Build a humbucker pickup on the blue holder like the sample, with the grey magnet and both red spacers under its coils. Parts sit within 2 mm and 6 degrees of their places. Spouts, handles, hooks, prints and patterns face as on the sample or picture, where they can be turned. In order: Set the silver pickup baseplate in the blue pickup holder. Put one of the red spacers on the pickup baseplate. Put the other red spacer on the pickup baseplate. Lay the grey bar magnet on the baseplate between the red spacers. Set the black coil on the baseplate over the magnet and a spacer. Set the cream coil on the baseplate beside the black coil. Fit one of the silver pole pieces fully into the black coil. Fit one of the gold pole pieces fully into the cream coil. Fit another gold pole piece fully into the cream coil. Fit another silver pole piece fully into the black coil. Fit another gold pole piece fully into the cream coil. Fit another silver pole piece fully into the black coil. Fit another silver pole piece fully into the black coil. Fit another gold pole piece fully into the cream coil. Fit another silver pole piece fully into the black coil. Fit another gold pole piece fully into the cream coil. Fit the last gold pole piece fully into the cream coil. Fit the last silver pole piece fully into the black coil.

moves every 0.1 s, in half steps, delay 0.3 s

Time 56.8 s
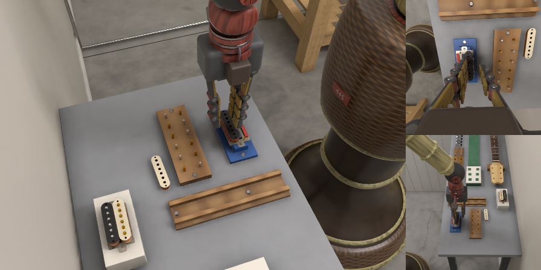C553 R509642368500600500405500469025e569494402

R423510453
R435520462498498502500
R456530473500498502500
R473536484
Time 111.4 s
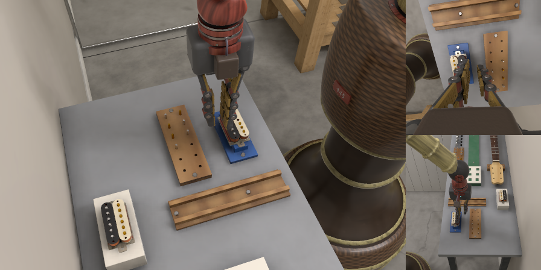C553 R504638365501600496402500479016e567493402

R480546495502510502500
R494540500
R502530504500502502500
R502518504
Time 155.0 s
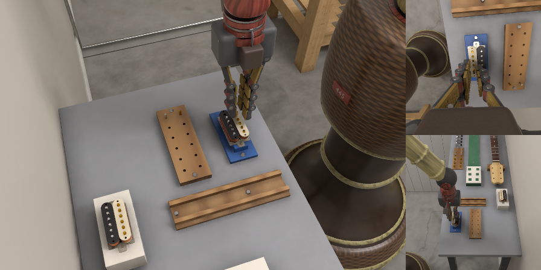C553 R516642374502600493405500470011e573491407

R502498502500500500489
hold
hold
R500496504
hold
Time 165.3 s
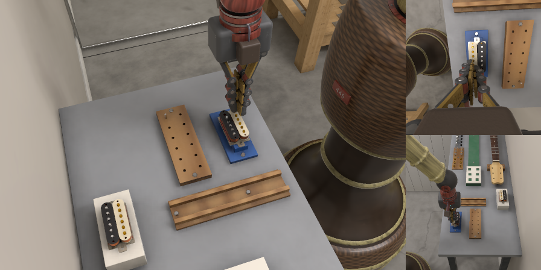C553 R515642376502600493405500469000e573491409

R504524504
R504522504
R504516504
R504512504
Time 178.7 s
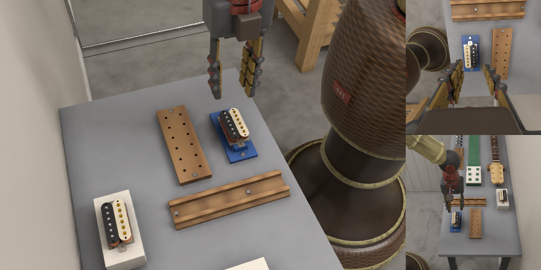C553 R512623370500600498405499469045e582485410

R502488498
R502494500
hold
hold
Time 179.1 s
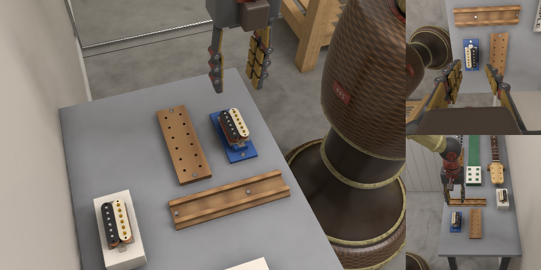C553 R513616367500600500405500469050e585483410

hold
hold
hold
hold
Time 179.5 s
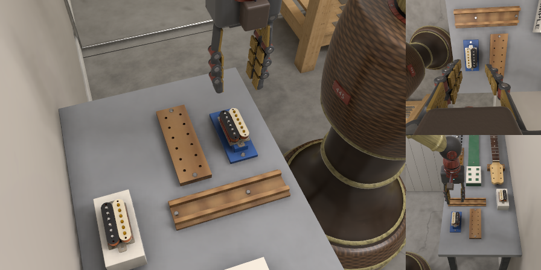C553 R513616366500600500405500469050e585483410

hold
hold
hold
hold
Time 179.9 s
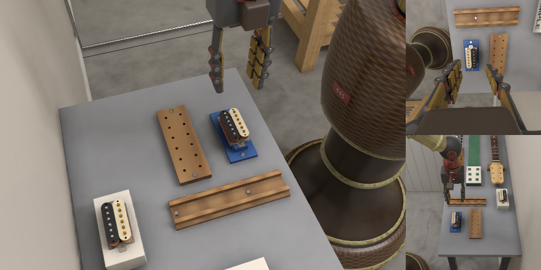C553 R514616366500600500405500469050e585483410

done
